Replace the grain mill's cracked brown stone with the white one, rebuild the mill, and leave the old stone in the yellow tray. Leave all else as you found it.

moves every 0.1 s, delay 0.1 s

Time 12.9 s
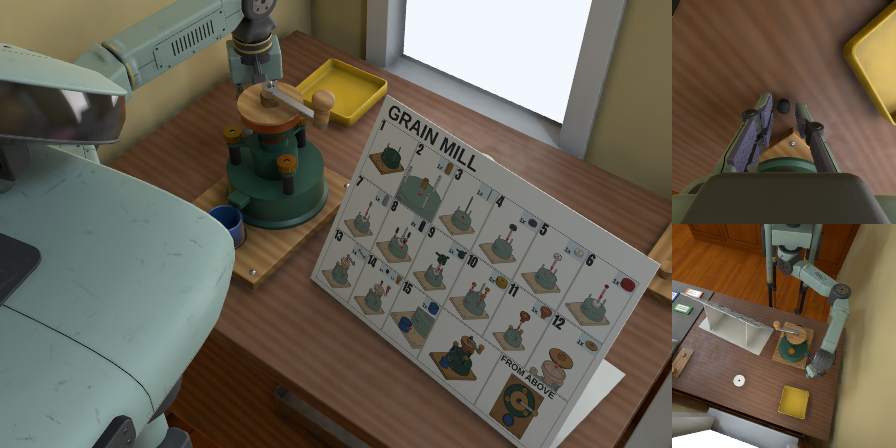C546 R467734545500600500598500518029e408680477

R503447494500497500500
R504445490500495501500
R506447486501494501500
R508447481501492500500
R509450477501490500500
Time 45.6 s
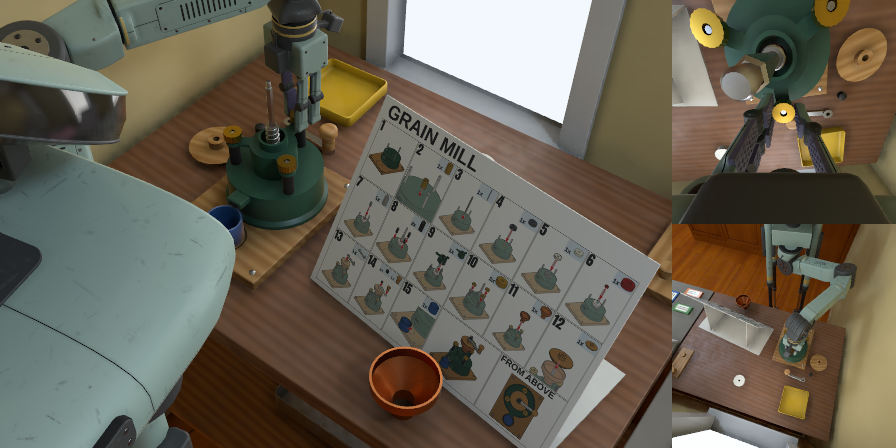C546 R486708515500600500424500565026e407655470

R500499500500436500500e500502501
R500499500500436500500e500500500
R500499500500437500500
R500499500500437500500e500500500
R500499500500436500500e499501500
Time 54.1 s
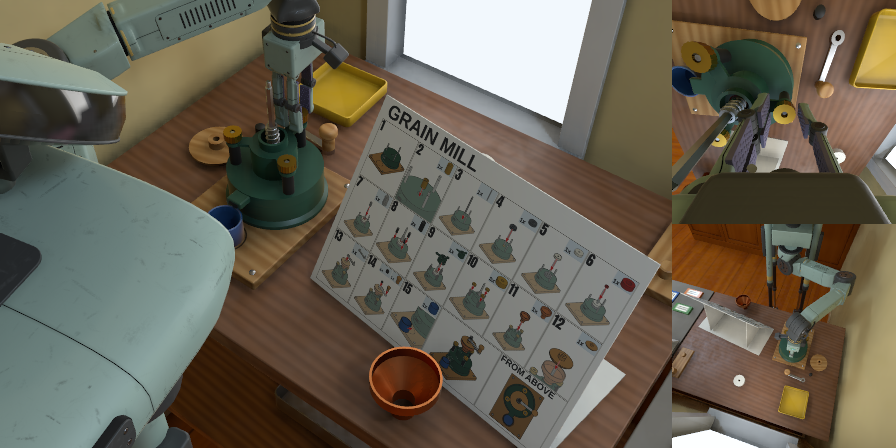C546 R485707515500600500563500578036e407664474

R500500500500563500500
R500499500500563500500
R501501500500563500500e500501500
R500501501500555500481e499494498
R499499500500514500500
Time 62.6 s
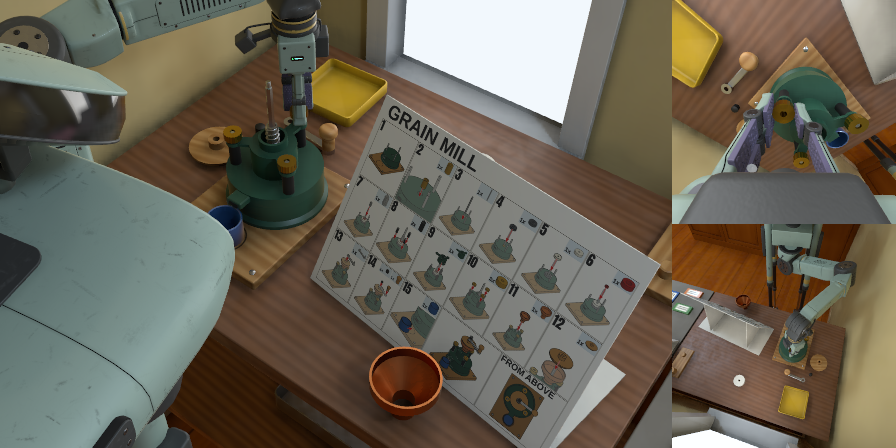C546 R486706515500600500509500400026e407653470

R500489499
R501482496500503500500
R502480491500509500500
R505487478500521500500
R508497464500533500500
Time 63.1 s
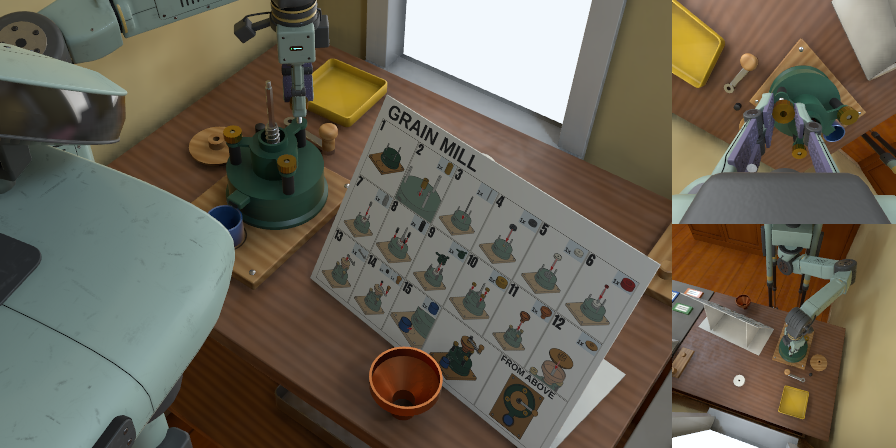C546 R486700514500600500504500400026e408651469

R511505453500544500500
R513508448500549500500e494514504
R513510446499551501500e497518507
R513510446499551500500
R513510446499551500500
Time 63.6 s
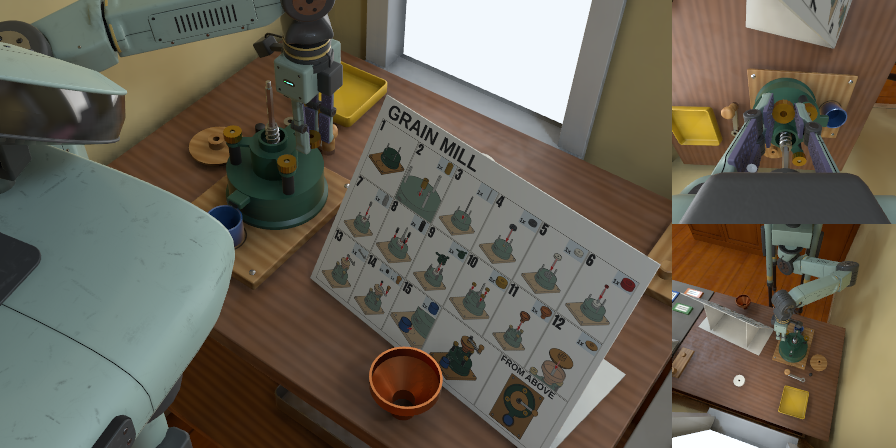C546 R491702491500600501435501424026e404655469

R513510445499552500500
R513511446499551501500
R513511446499551500500e519517513
R513510446499551500500e524519515
R513510446499550500500e526507511
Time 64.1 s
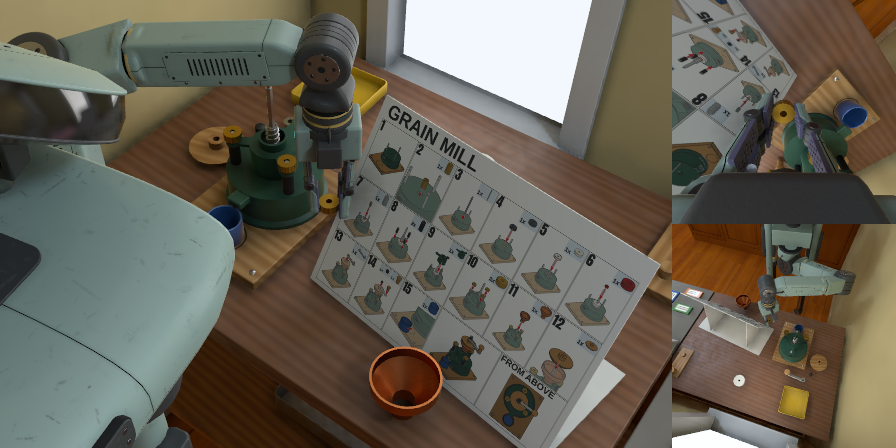C546 R498707463500600501400500504026e409662474

R513515446499550500500e529499508
R512520449499547500500
R511529456499542500500
R510538462499536500500
R507545473500525500500
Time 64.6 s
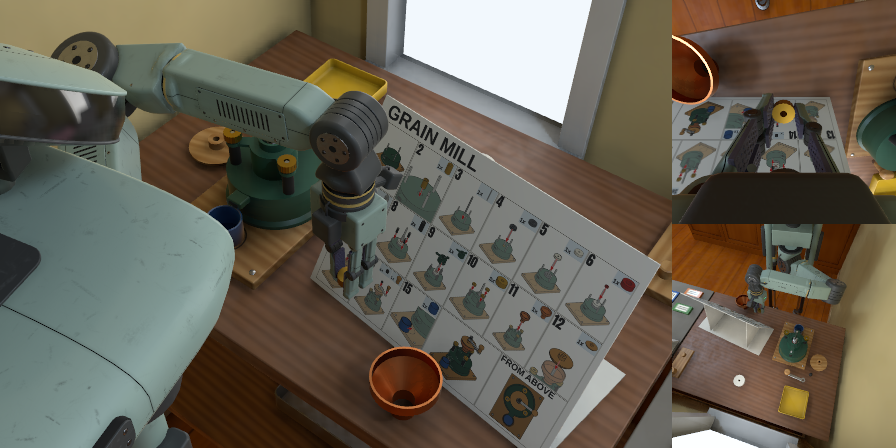C546 R504716437500600500437500577026e425666480

R504545483500515499500
R501537492499507499500
R500527497499503499500
R500517500
R500512500
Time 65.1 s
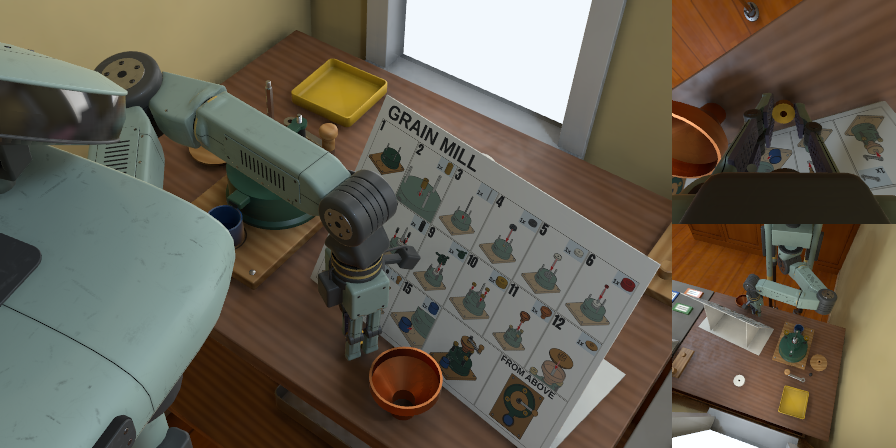C546 R506736429500600500460500591026e433676482

R500506500
R500503500500500500512
hold
hold
hold
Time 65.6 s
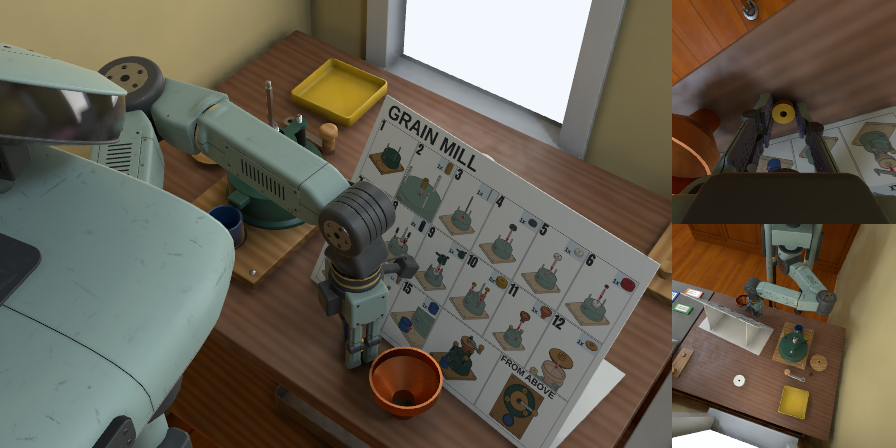C546 R506740429500600500460500592032e433677483

hold
hold
R500494500
R500486500
R500475501
R499467503500503500500e496488498
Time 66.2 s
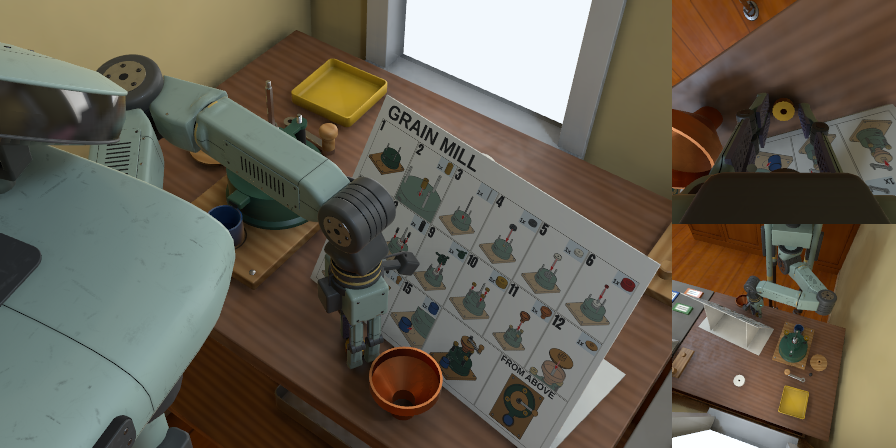C546 R506737429500600500460500592038e432676482

R495457509500509500500e492489496
R491453516500516501500
R484455526500526501500e469486493
R480463534500536500500e458483488
R476474541500543500500e455493487
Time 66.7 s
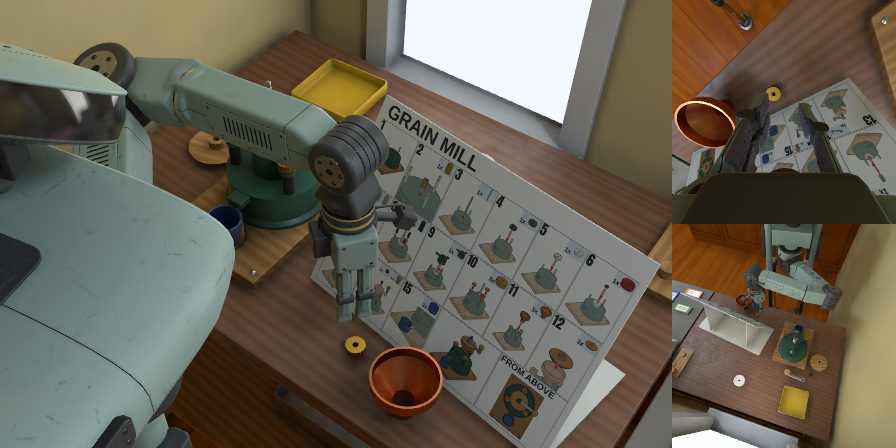C546 R502716435500600500480500598038e425670481

R474482544500546501500e459505489
R474489544500546501500e464512490
R474491544501545500500e470518491
R474491544501546500500e473517491
R474491544501546500500e473505487
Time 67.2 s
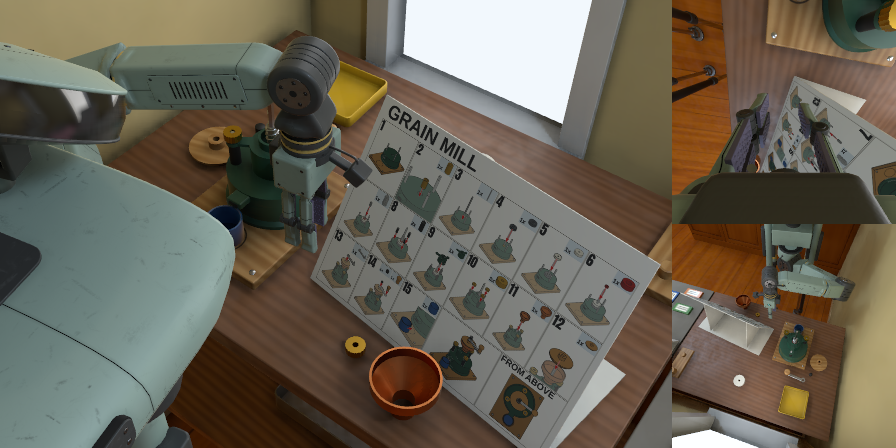C546 R489707456501600499555500583038e405673475

R474491545501547501500e471490483
R473492545501547501500e473483481
R473491546501548500500e477481481
R473491547501548500500e480482482
R473491547501548500500e485479483
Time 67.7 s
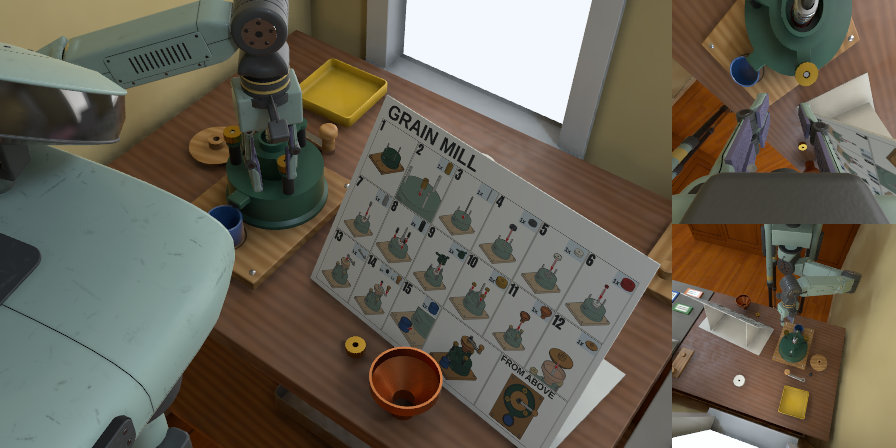C546 R476702479500600499599500516038e391670467

R473491545501548500500e490481486
R474493543501546500500e494490492
R478500538501539500500e496494495
R483508530501530500500e497500498
R490519517501518501500
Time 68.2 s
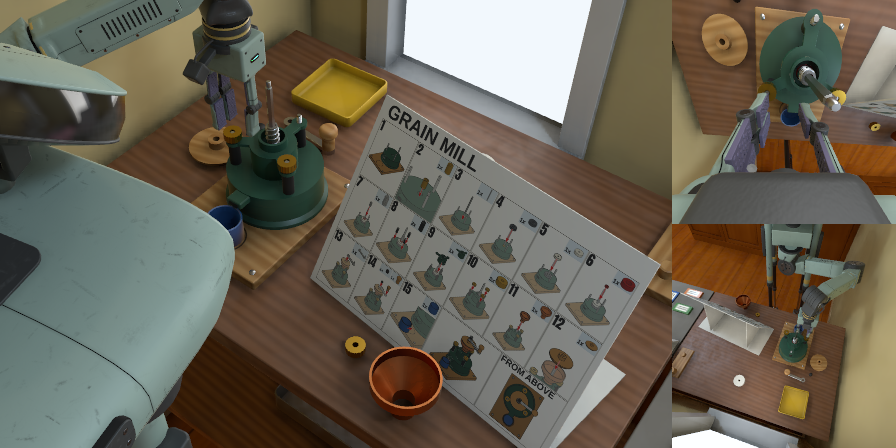C546 R463698501501600499580499440038e386663461

R496524506501507501500
R500522501501502500500
R501515500501500500479
R500507500
R500502500
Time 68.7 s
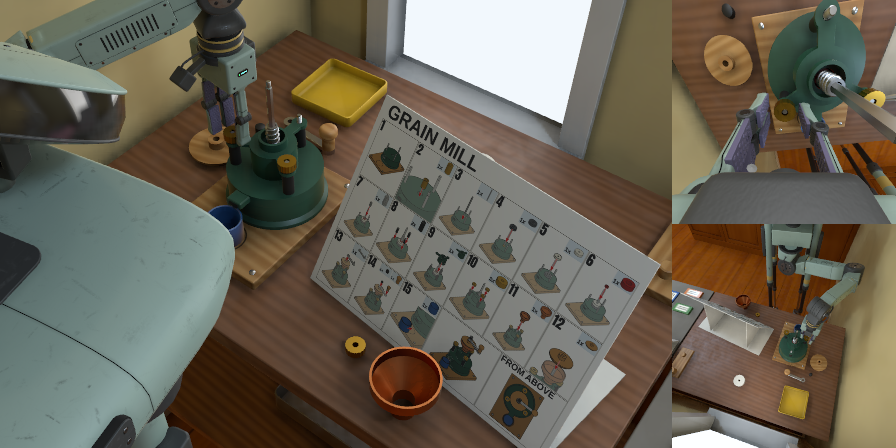C546 R461708505500600500569500428037e384668461

hold
R499500501500500500500
hold
hold
hold
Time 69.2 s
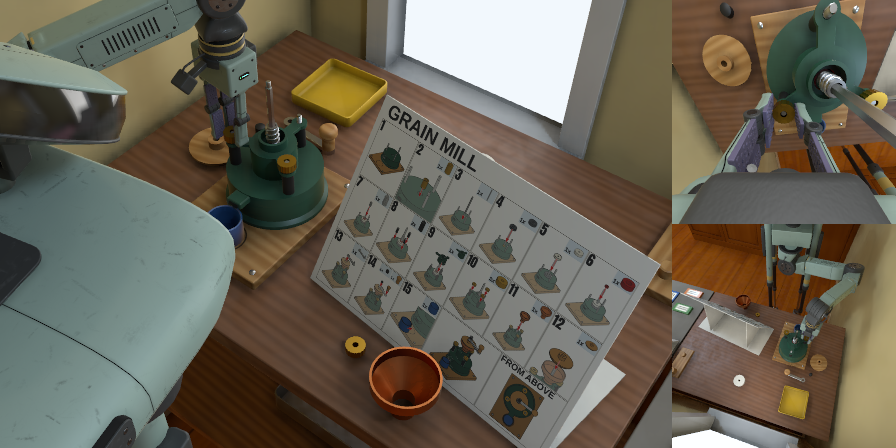C546 R461708505500600500569500428026e384668461

hold
hold
R499500501500476500500
R499500501500451500500
R499500501500439500500
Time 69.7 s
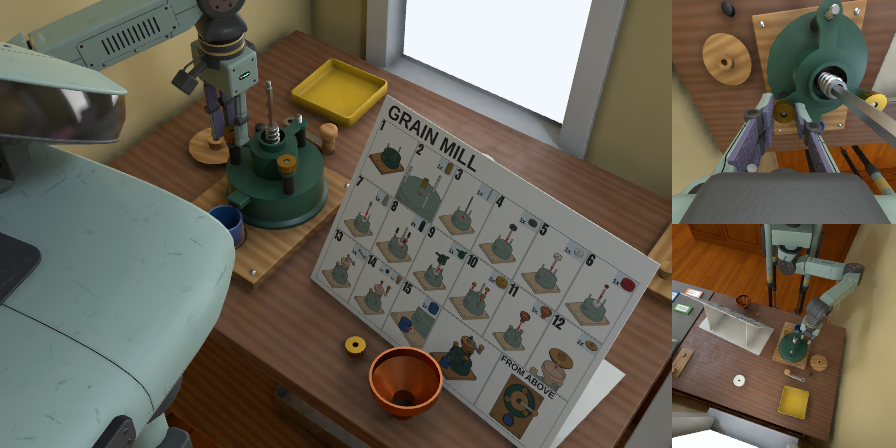C546 R461708505500600500577500436026e384667461

R499500501500438500500
R499500501500437500500e501478492
R499500501500438500500
R500500501500437500500
R500500501500436500500e501492497
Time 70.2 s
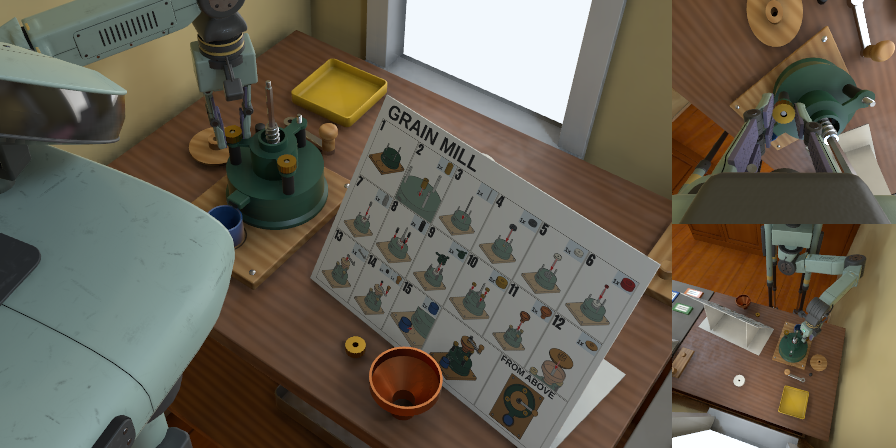C546 R461708505500600500593500536026e384658457

R500500501500438500500
R500500501500438500500e500503501
R500500501500437500500e501500500
R500500501500437500500e500502501
R501500501500437500500e501498500
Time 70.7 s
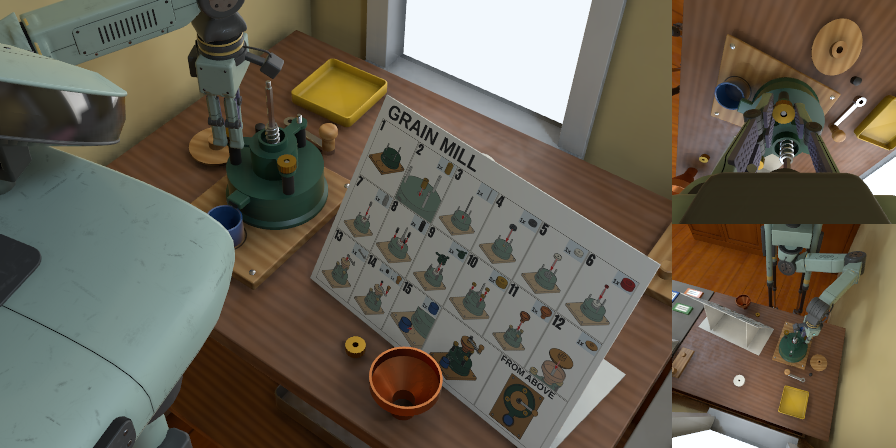C546 R460708505500600500511500599026e385655456

R501500501500438500500e501502502
R501500501500437500500e501500501
R501500501500437500500e501496499
R501500502500438500500e500499500
R500500502500437500500e500500500
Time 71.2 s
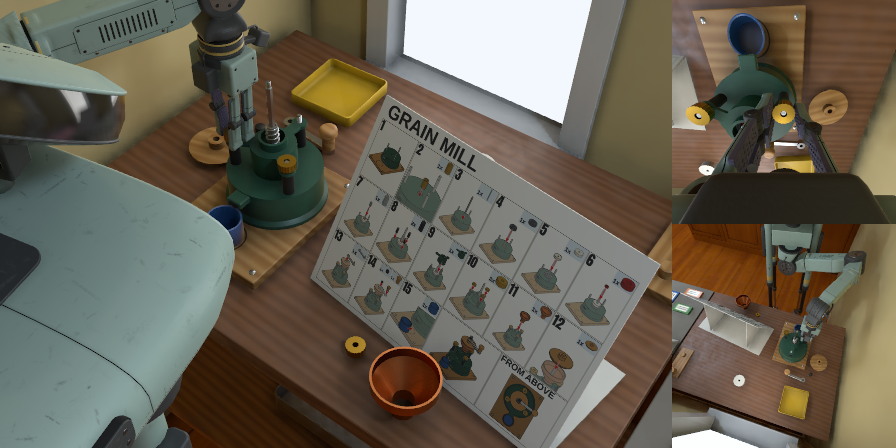C546 R460708505500600500417500556026e385655456

R500500502500437500500e499503501
R500500502501437500500e500500500
R500500502501437500500e500502501
R500500502501438500500e502496499
R500500502500438500500e501501501
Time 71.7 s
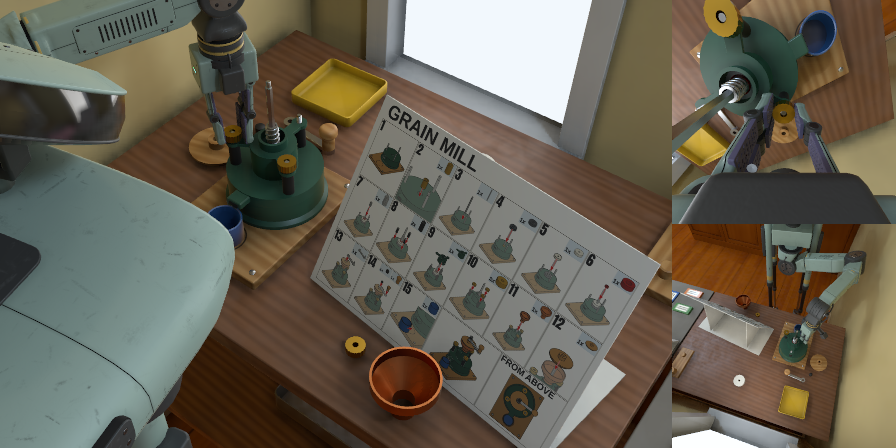C546 R461708505500600499412500453026e385655456

R500500502500438501500e501496499
R500500502500438501500e502491497
R499500502500441501500e501496499
R499500502500461501500
R499500502500484500500
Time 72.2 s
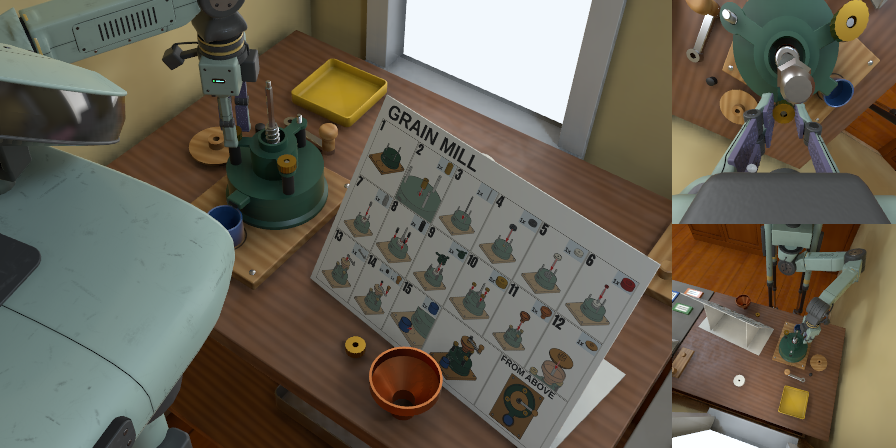C546 R461708505501600500500500400026e385653456

hold
hold
R500500500
hold
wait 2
R499500501500525500510
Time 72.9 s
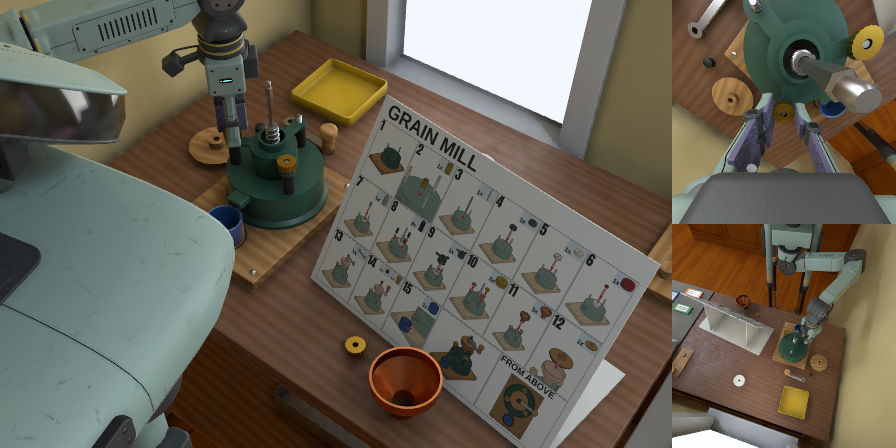C546 R461708505501600500514500401026e385653456

R498500501500550500500
R499500501500564500500
R500500500500563500500
R500500500500563500500
R500500500501564500500
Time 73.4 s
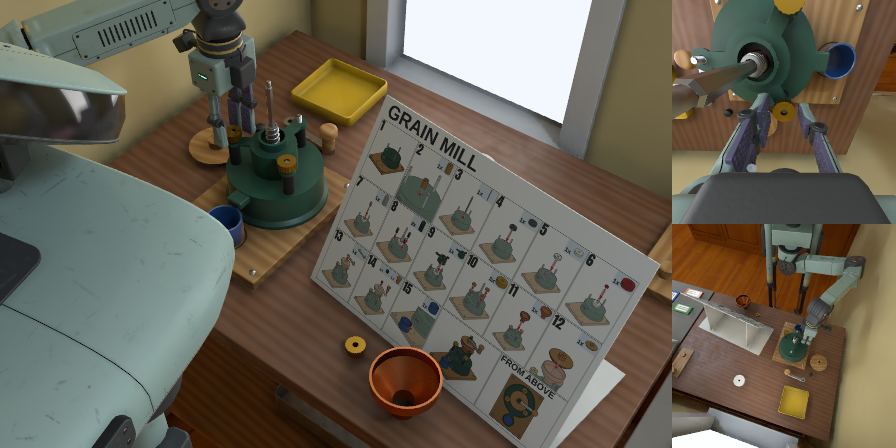C546 R460708505500600499432500427036e384660458

R500500500501564500500e500505502
R500500500500564500500
R500500500500565500500e501498500
R500501500500563500500e500498499
R500500500500564500500e500497499
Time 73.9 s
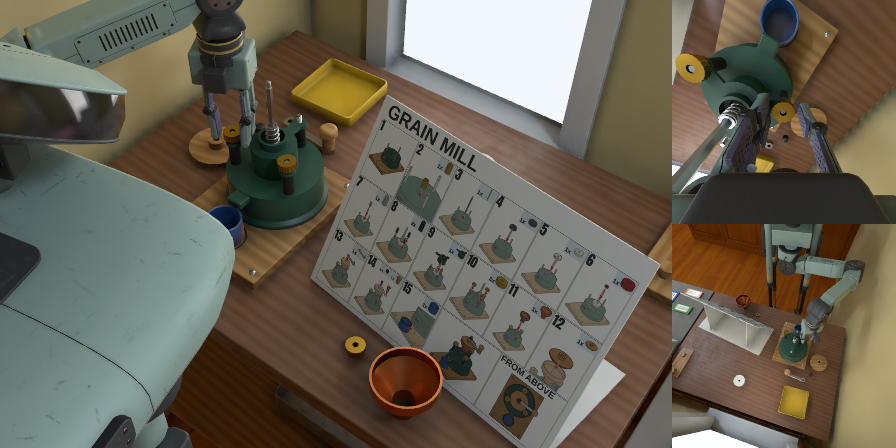C546 R460708505500600500404500529036e384665460

R500499500500564500500e500499500
R500500500500563500500
R500500500500563500500e500498499
R500500500500563500500
R500500500500563500500e500495498
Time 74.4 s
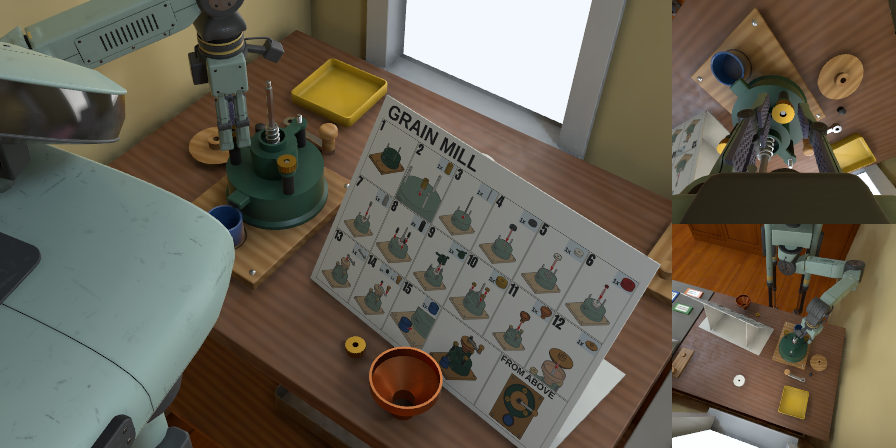C546 R460708505500600500485500599036e384664460

R500501500500564499500e499499499
R500500500500564500500
R500500500500563500500e500500500
R501500500500564500500
R500499500500563500500e499499499
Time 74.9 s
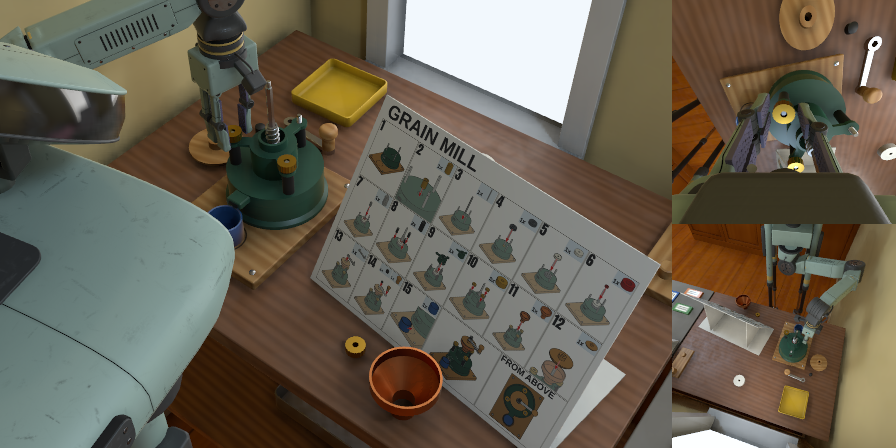C546 R460708505500600500582500557036e384664460

R500500500500564500500e500498499
R499500500500563500500
R500500500500555500481
R500500501500514500500
R500501500500468500500
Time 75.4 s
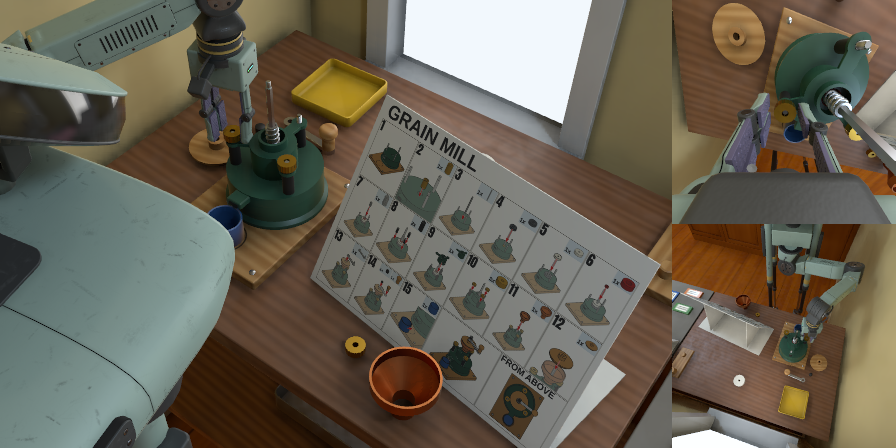C546 R460708505500600500591500459034e384666460

R500500500500442500500e500480493
R499500500500436500500
R499500500500434500500
R499500500500436500500
R499499500499436500500e502485495
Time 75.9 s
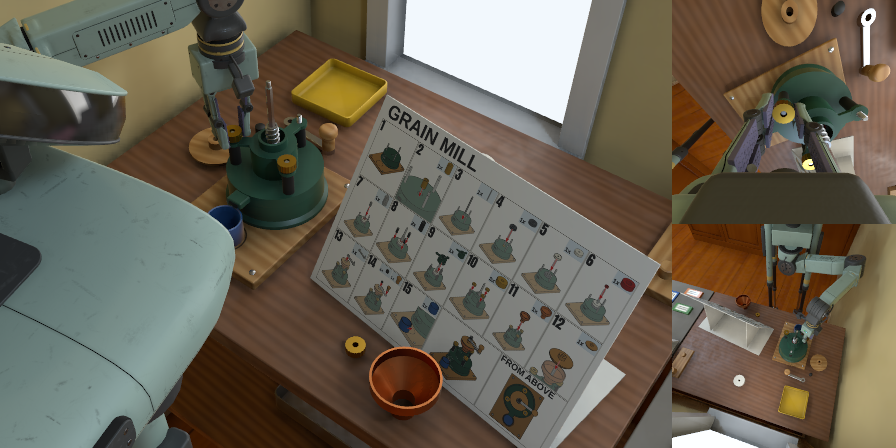C546 R461708505501600500584499554026e384659458

R499499500499435500500e501493498
R499499500499436500500e501494498
R499499501500437501500e501499500
R500499501499435501500e502497500
R500499501499435500500e501502502
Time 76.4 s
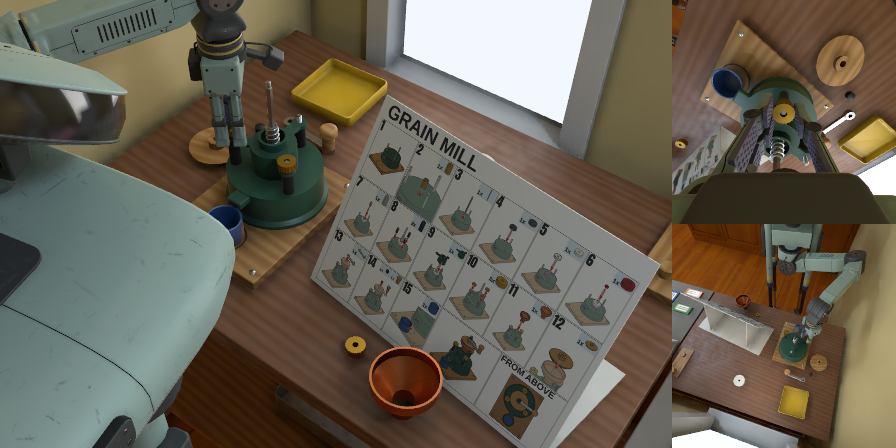C546 R460708505500600500488500599026e385655456

R500499501500436500500e501498500
R500499501500436500500e499503501
R500499501500437500500e500499499
R500499501500437500500e500502501
R500499502500436500500e500498499
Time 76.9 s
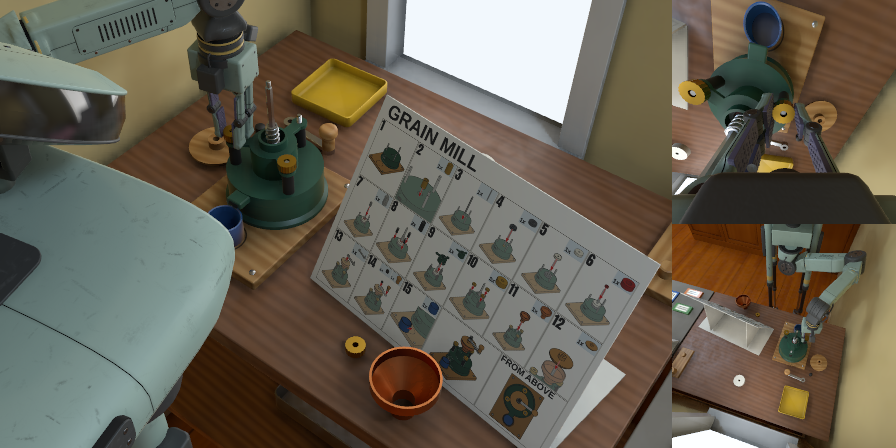C546 R460708505500600500405500531026e385655456

R499499502500436500500e500502501
R499499502500436500500e500498499
R499499502501437501500e500502501
R499499502501436501500
R499499502500437501500e501500501
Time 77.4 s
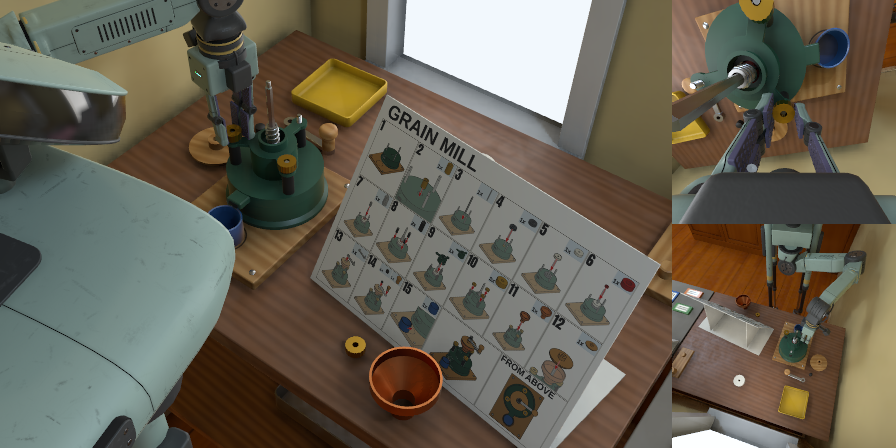C546 R461708505501600500430500428026e385655456

R499499502500436501500e501497500
R499499502500440501500
R498499502500461501500
hold
R498499502500497500500
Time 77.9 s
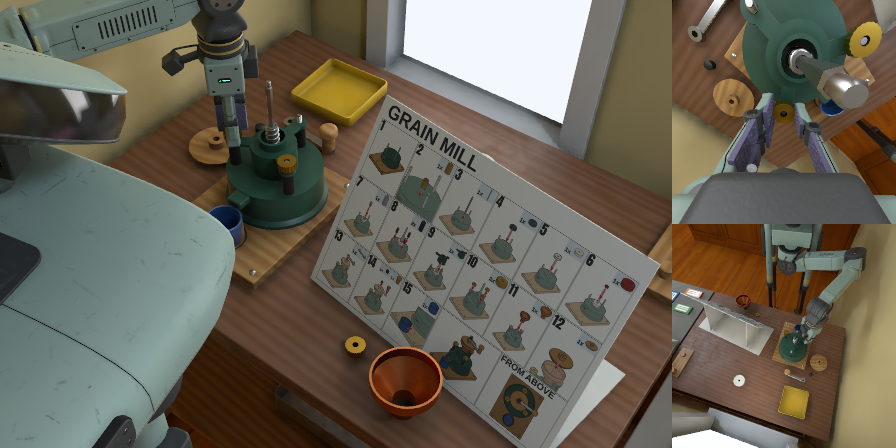C546 R461708505500600500513500401026e385652455

hold
hold
R500500500500500500500
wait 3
R498500501500525501510
R498500502500550501500
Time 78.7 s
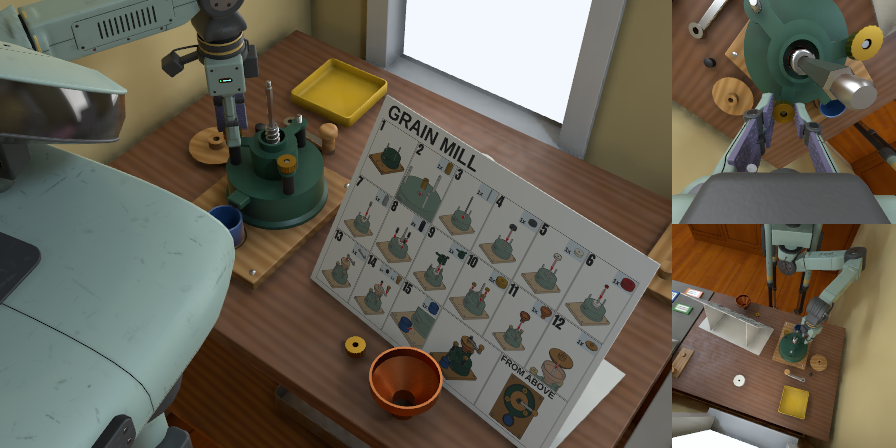C546 R461708505501600500512500401026e385651455

R498500502500564500500
R500500500500564500500
R500500500500563500500e498522508
R501500500500564500500
R500500500500565500500e500513505
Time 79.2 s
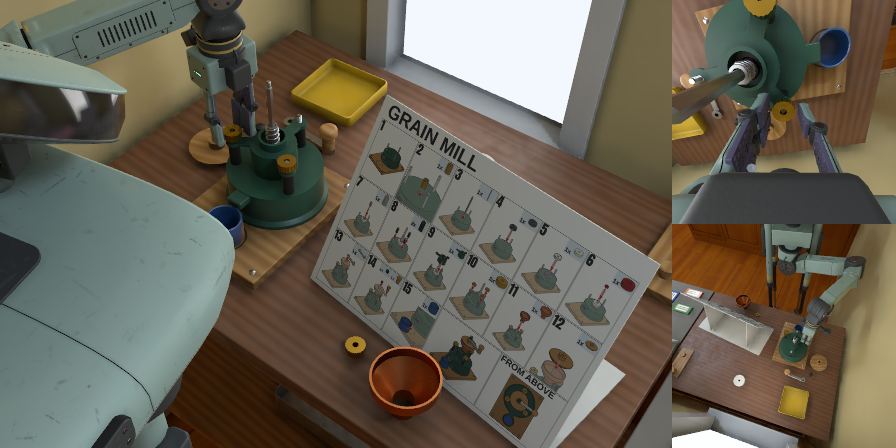C546 R460708505500600500418500443036e384660458

R500500500500565500500e500502501
R500500500500563500500
R500500500500562500500e500497499
R500501500500564500500
R500500500501564500500e499497498
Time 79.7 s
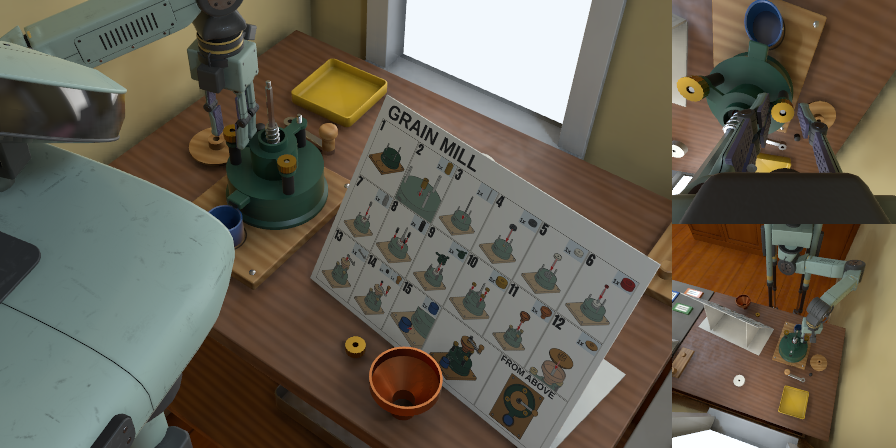C546 R460708505500600499414500550036e384664460

R501500500500563499500e500498499
R500500500500563500500
R500500500500563500500e500500500
R500501500500564500500
R499500500500563500500e500495498
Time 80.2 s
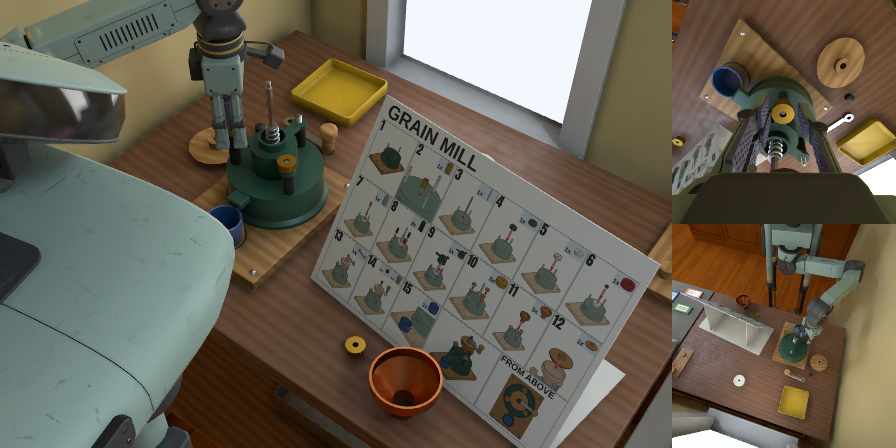C546 R460708505500600500507500600036e384664460

R500500500500564500500e500498499
R500499500500563500500e500502501
R500500500500564500500e500500500
R500501500500564500500
R500500500500564500500e500497499
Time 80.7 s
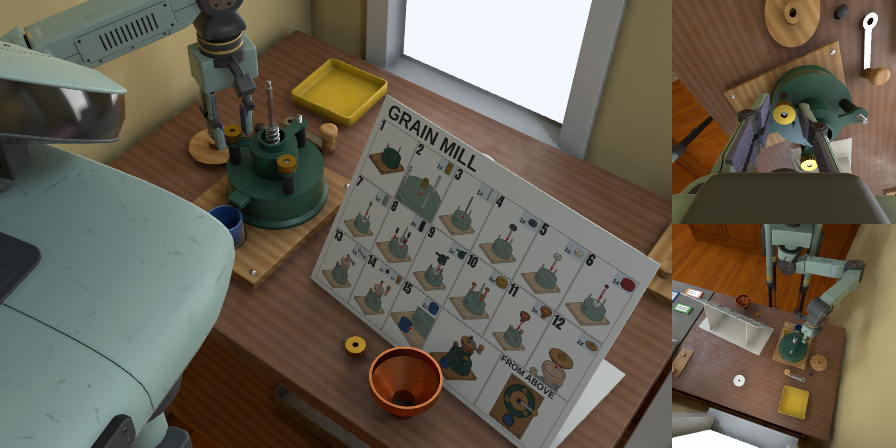C546 R460708506500600500593500536036e384664460

R501500500500563500500e500499500
R500500500500556500481
R500500500500515500500
R500500500500468500500
R499500500500442500500e500479492
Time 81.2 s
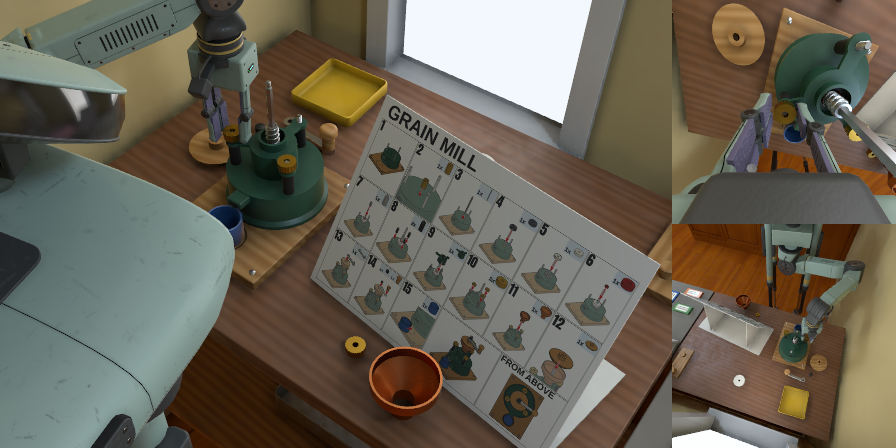C546 R461708505500600500595500470028e384665460

R498500501500436500500
R498500501500435500500
R499500501500436500500
R499500501500435500500e501492497
R499500501500435500500e500496498
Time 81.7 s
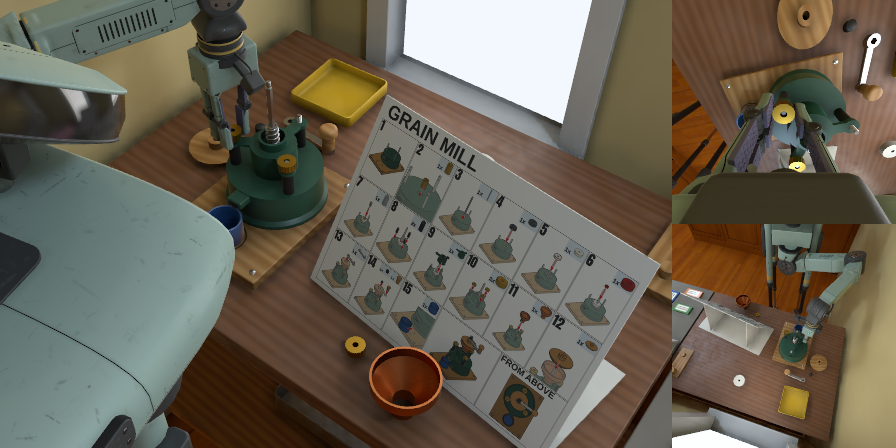C546 R461708505500600500570500572026e385655456

R499500501500436500500e500502501
R499500501500435500500e500498499
R499500501499435500500e500503501
R499500501499436500500e501498500
R499500501500436500500e500503502
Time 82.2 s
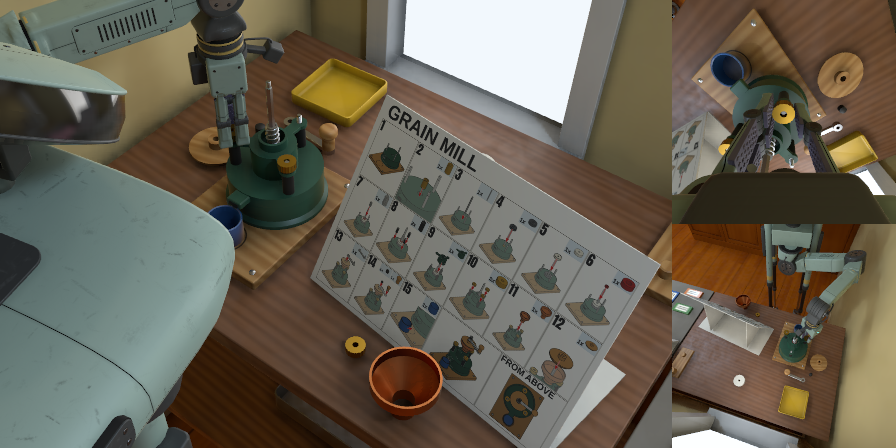C546 R460708505500600500467500594026e385655456

R499500501500434500500e501498500
R499500501500436500500e500503501
R499500501500436500500e501498499
R499500502500435500500e500502501
R499500502500435500500e501497499
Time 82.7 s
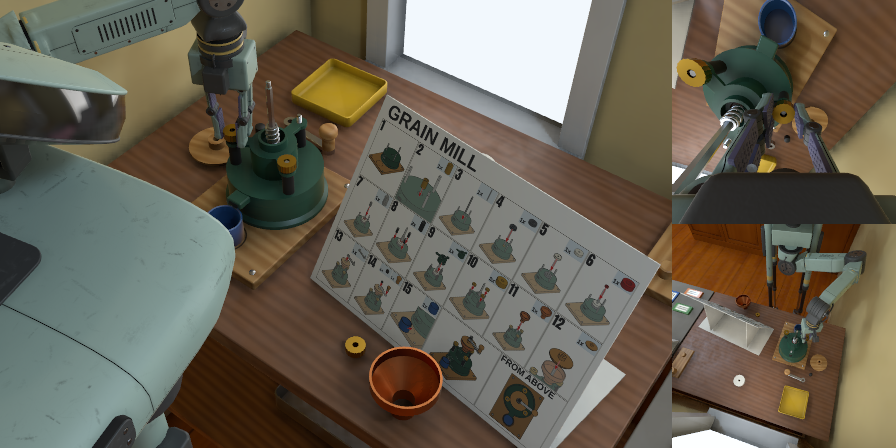C546 R460708505500600500400500510026e385655456

R499500502500436500500e500501501
R499500502500435500500e500498499
R499500502500436501500e500502501
R499500502500435501500e501498500
R499500502500436501500
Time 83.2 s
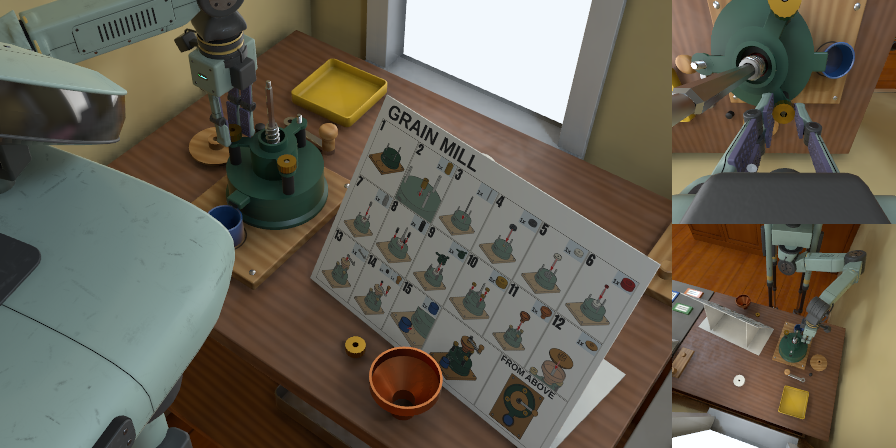C546 R461708505501600500448500415026e385655456

R498500502500440501500
R498500502500459501500
R498500502500483501500
hold
hold
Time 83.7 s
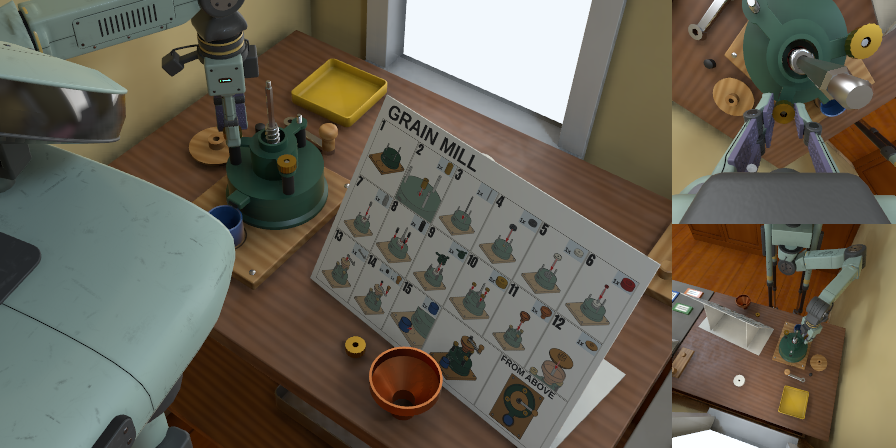C546 R461708505500600500512500401026e386649454

R500500500500500500500
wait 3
R499500501500524500510e496524510
R498500502500549500500
R498500502500562500500
R499500500500562501500
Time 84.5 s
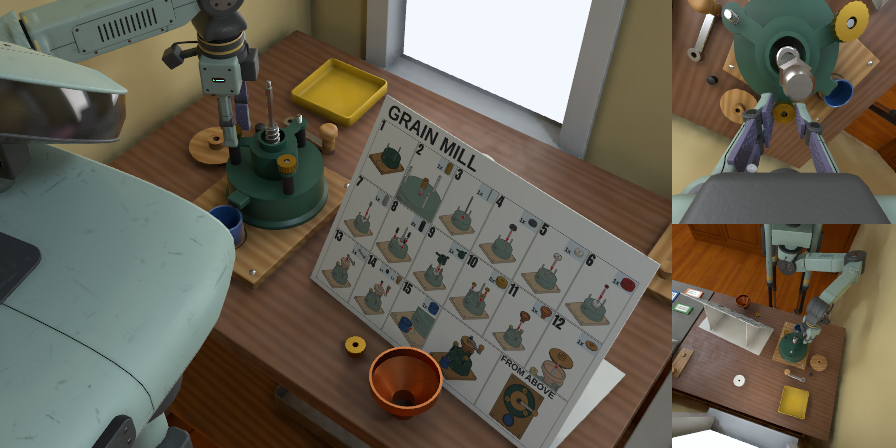C546 R461708505501600500480500402030e384656457

R500500499500563500500
R500500500500565500500
R500500500500564500500e501509504
R500500500500564500500
R500499500500564500500e500495498
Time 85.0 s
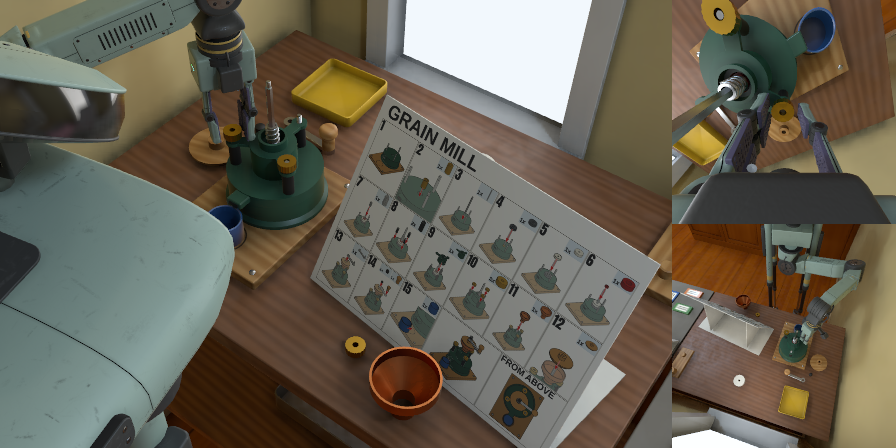C546 R460708505500600500403500474036e384664460

R500500500500563500500
R500500500501564500500e500494498
R501500500500564499500e499499499
R500500500500564500500
R500500500500564500500e500499500
